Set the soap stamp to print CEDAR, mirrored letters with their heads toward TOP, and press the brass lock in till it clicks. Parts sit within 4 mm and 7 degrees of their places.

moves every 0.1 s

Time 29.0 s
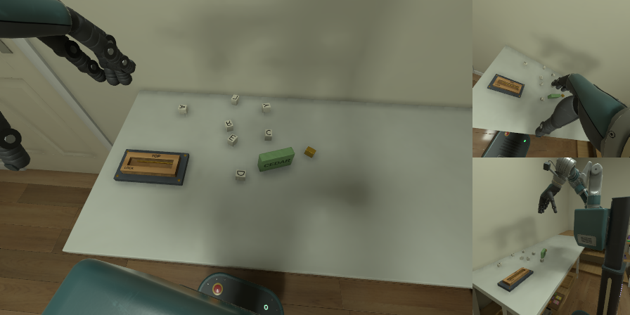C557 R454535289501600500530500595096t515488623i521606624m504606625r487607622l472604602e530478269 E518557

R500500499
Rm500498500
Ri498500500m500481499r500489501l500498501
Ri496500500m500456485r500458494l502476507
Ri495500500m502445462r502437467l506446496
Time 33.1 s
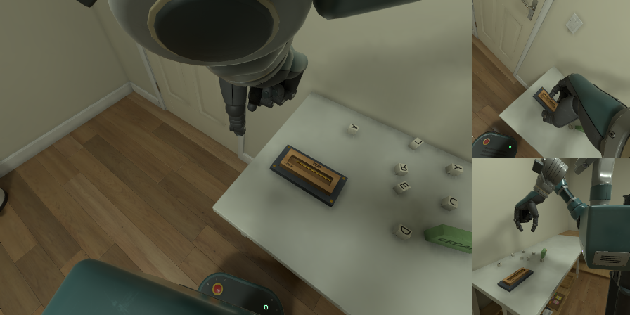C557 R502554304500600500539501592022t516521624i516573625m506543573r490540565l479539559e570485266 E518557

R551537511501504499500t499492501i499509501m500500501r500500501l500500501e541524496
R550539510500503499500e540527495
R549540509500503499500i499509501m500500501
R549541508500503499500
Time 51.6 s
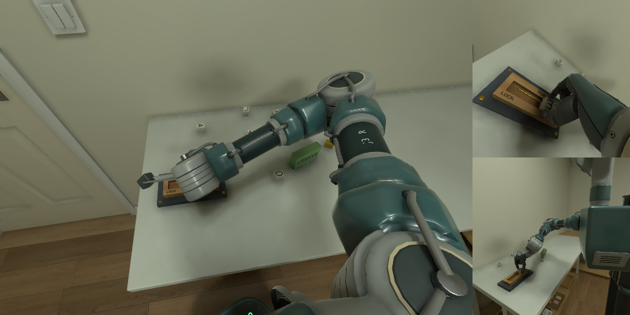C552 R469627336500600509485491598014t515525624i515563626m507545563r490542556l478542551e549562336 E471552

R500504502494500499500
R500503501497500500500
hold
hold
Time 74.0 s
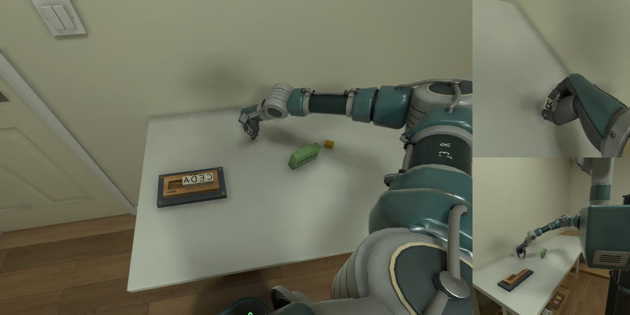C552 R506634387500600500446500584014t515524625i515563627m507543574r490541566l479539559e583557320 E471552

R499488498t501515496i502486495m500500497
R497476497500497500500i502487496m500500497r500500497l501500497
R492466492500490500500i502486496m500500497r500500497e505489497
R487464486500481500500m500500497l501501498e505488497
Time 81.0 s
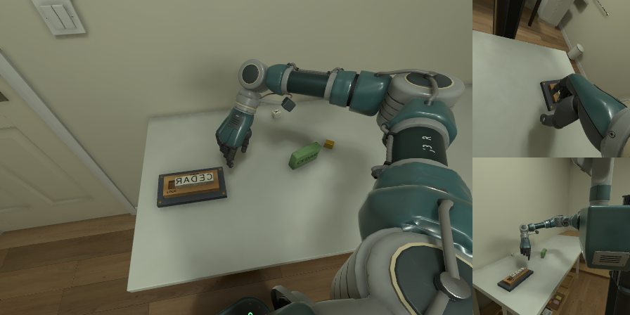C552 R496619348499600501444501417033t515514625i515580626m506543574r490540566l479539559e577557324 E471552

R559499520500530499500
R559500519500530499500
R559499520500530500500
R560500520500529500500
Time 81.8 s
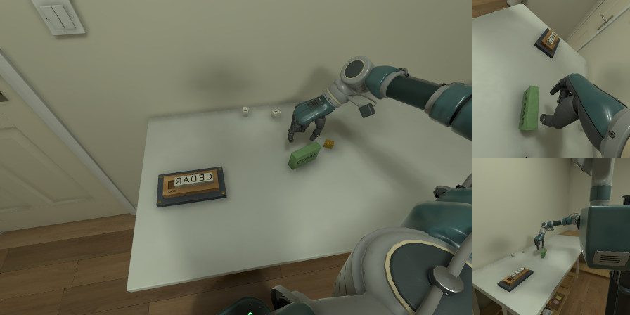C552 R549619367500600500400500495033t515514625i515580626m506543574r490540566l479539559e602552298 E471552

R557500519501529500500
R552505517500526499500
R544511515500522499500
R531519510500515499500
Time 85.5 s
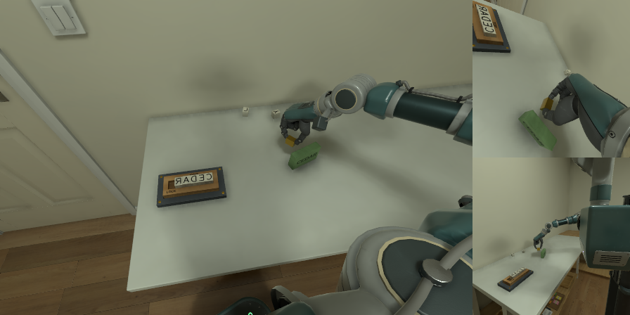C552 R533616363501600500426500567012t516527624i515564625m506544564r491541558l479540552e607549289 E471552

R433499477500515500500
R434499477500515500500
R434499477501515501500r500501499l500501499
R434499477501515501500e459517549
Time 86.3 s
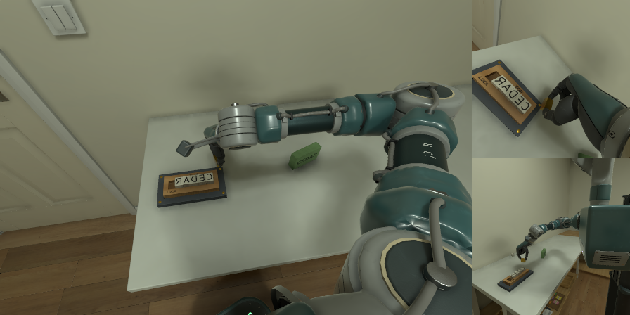C552 R478616344500600500460500591013t515527624i515564625m506545563r490542556l478542551e572562327 E471552

R434500476500515500500e414517531
R438503477500514500500e418513521
R444508479501512500500e425515510
R459515484501509500500e446516502
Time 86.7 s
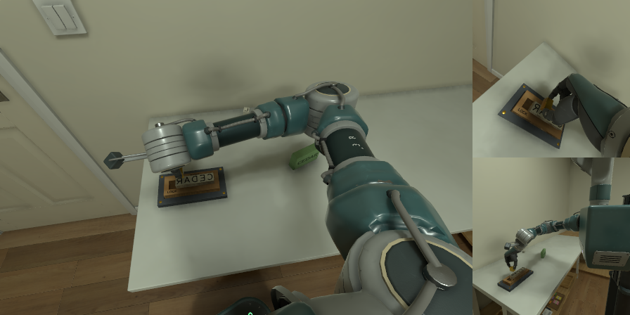C552 R453618335500600500479500598013t515527624i515564625m506545563r490542556l478542551e539569336 E471552

R477521490500505500500e470514498
R492518496500502500500
R498510498
hold
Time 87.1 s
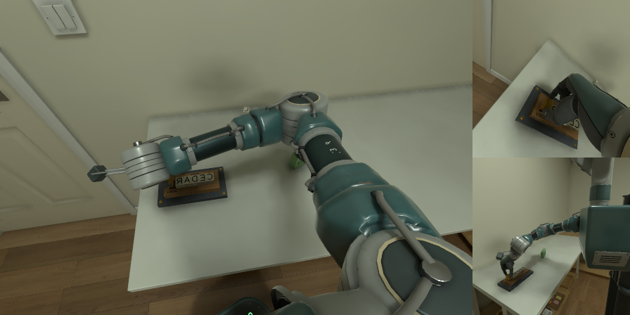C552 R447624333500600500483500599013t515527624i515564625m506545563r490542556l478542551e530573335 E471552

hold
R502499498504500501500
R504499497507500502500
R504501497508500502500
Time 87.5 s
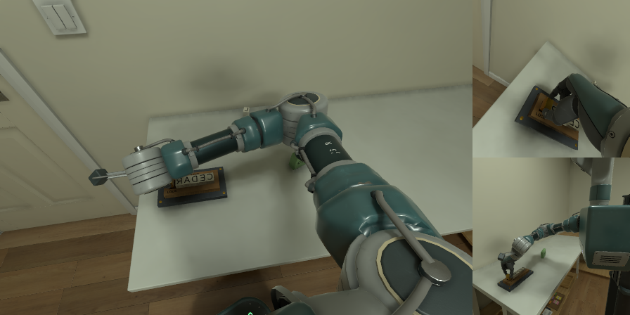C552 R448624333499600504483496599013t515527624i515564625m506545563r490542556l478542551e531574335 E471552

R503502497507500501500
R501504497506500501500
R500504497
R500503496502500500500
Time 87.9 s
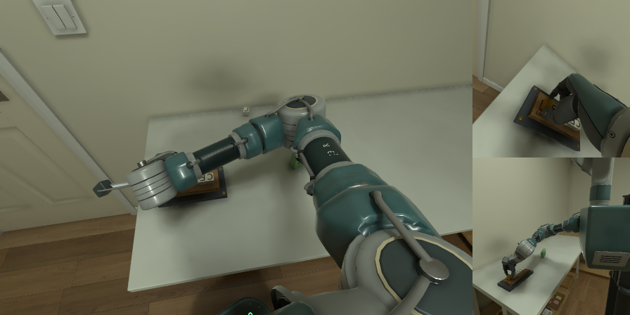C552 R449626332497599513484487598013t515527624i515564625m506545563r490542556l478542551e530575335 E471552

R500501496
R499501497497500499500
R498502500494500499500
R498503502492500499500
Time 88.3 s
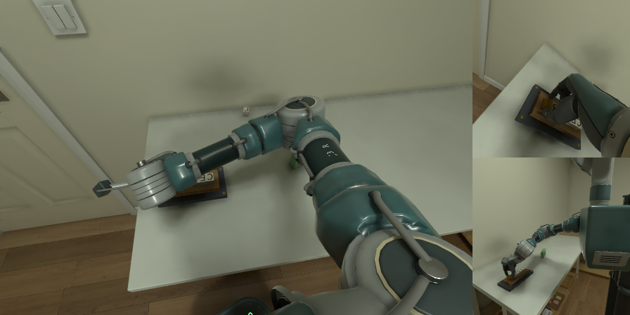C552 R448627332498600510484490598013t515527624i515565625m506545563r490542556l478542551e530576335 E471552

R499503503491500499500
R500503502493500499500
R500502501
R499501499499500500500
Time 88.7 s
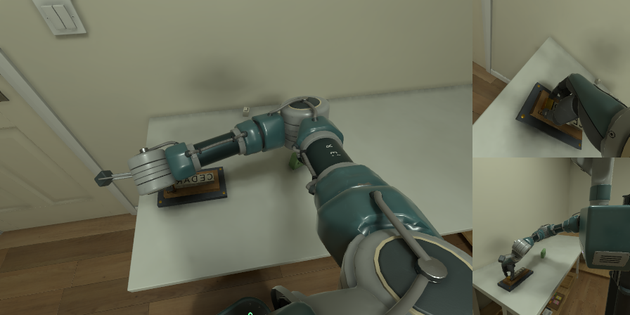C552 R448628333499600500483500599013t515527624i515564625m506545563r490542556l478542551e532576335 E471552

R499500499
hold
hold
hold
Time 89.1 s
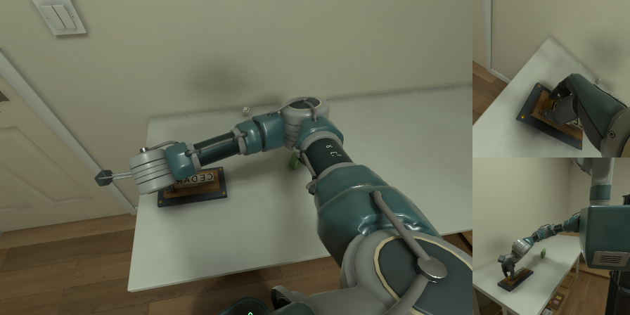C552 R448629333499600500483500599013t515527624i515564625m506545563r490542556l478542551e532576335 E471552

R500500499
hold
R500501499
hold
hold
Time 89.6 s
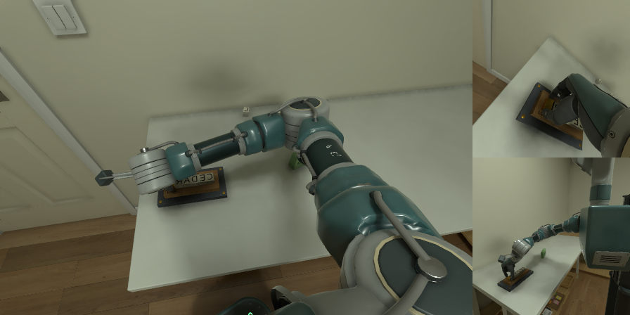C552 R448629333499600500483500599013t515527624i515565626m506545563r490543556l478542551e532576335 E471552

Rt501512497i502488497r500501500
R500501499t500504499i500496499r500501500
Rt500499500i500501500r500499500
Rt500499500i500501500r500499500
R500501499t500498500i500502500
Rt500498500i500502500
R500499499t500495500i500507500m500500502r500500501l500499501
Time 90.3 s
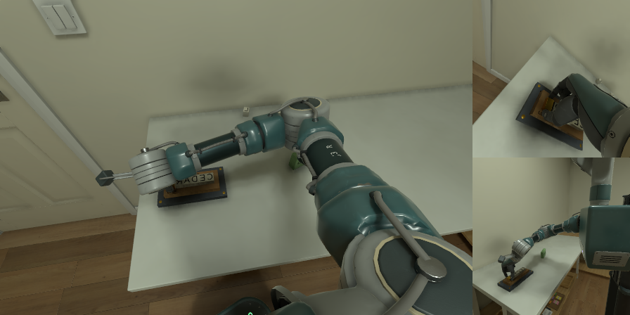C552 R448629333499600500484500599017t515524624i515567626m506545563r490542556l478542551e532576335 E471552

R500498499t500490500i500514500m500499506r500498503
R499495499i500514499r500499506l501498505
R499492498i500507500m500500506l501499503e499493502
R500490495t500498500i500501500m500500506r500500503l501499506
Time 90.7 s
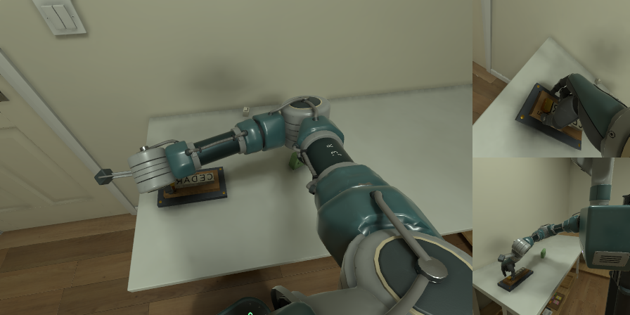C552 R448627333499600500484500599033t515515624i515581625m506544569r490541561l478540555e532575335 E471552

R501489492500500499500r500500502
R502493485r500500502l500499504
R503497479i500499500m500500501r500500502l500500502
R503502481r500500502l500500501
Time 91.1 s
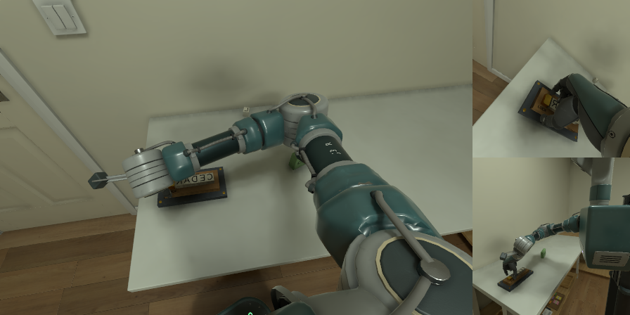C552 R449625328500600500484500599033t515514624i515580625m506544574r490541564l478539559e531574335 E471552

R502505488500500499500r500500502
R500506494
R500507497
R500509498
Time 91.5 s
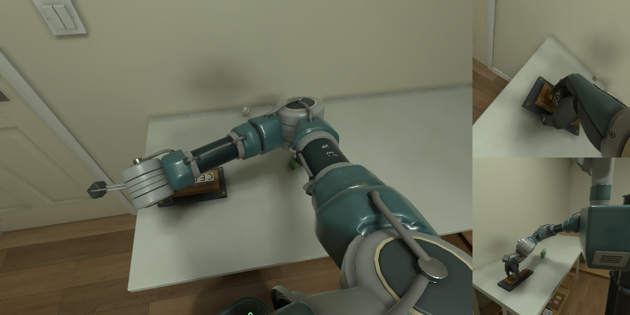C552 R450626325500600500484500599033t515514624i514580625m506544574r490540566l478539559e529576335 E471552

R500512498
R501515498499500499500
R501518498
R501519498i502500501
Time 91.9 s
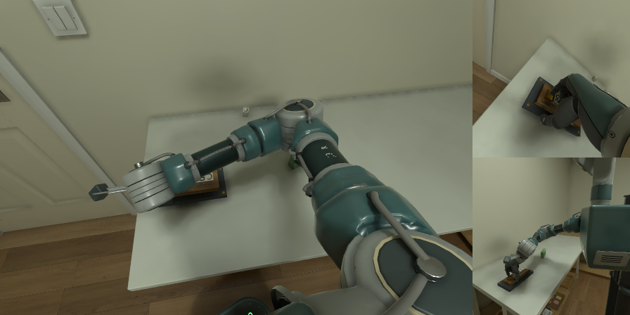C552 R449627326499600504484496599032t515514624i514578624m506544574r490540566l478539559e529577335 E471552

R501521498
R501522498i502501502
R501523498i503502502
hold
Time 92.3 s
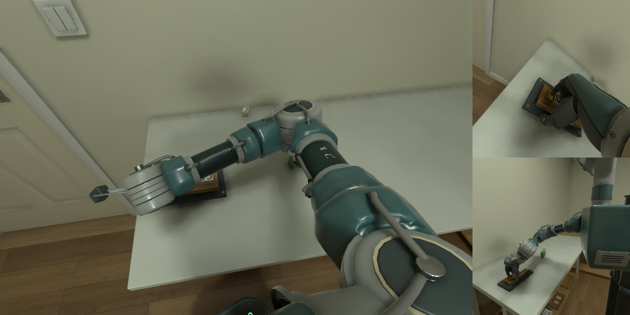C552 R448627327498600506484494599032t515514624i514578624m506544574r490540566l478539559e528578336 E471552

Ri503503503
R501523498i503503503
Ri504504503e503503499
hold
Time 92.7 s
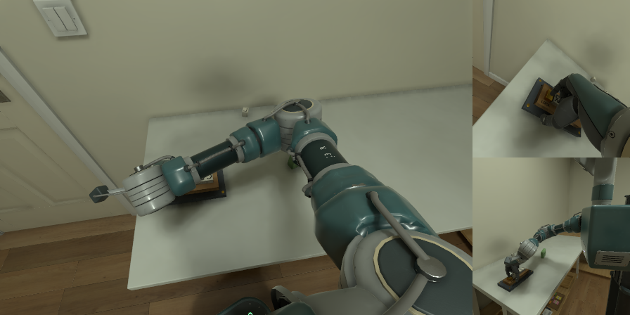C552 R448627327498600507485493599031t515514624i514577625m506544574r490540566l478539559e528577336 E471552

Ri504505502
R501523498
R500518498i504506502
R500510499493499497500
R499494500497499498500i504506502
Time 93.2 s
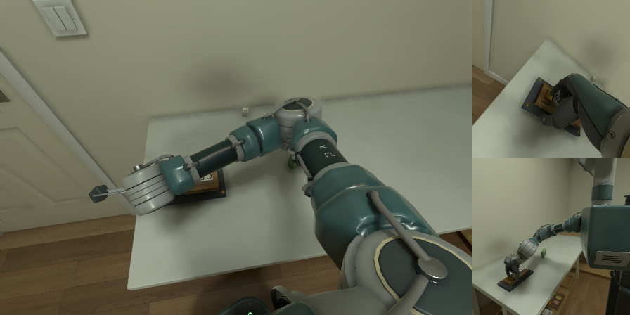C552 R449627326499600505485495599032t515514624i515578626m506544574r490540566l478539559e528576336 E471552

R499476499500500500500
R501457496i500501500e500477506
R507451490499500500500i497497498e501461509
R514464483496499499500i497496498e505458508
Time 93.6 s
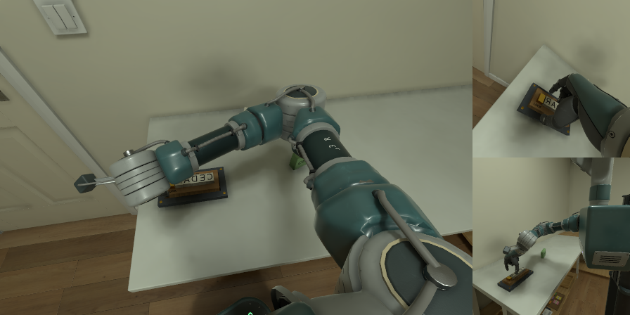C552 R451613324499600505485494599034t515514624i517582627m506544574r490540566l478539559e528567337 E471552

R517483479494499498500e507467505
R512495484e504481502
R505499493
hold
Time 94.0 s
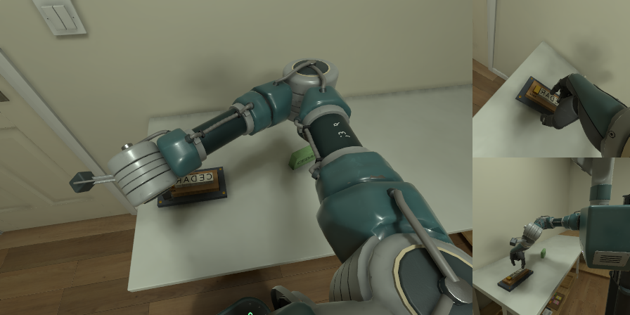C552 R456608318500600501484500599032t515514624i516579625m506544574r490540566l478539559e529558338 E471552

hold
hold
hold
hold
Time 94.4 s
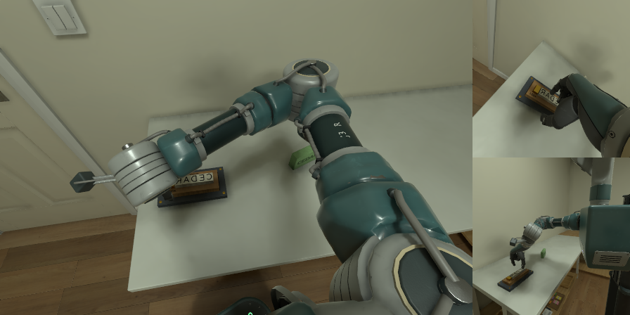C552 R456608318500600500484500599032t515514624i516579625m506544574r490540566l478539559e530558338 E471552

hold
hold
hold
hold
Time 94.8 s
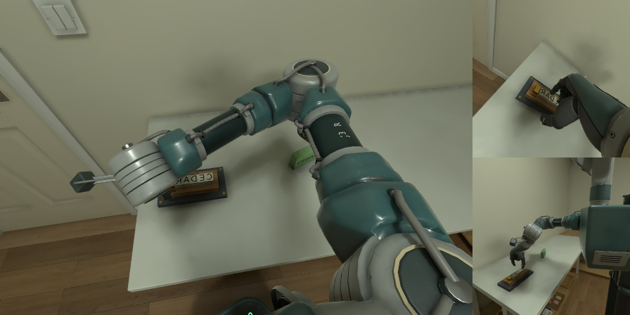C552 R456609318500600500484500599032t515514624i516579625m506544574r490540566l478539559e530558338 E471552

done
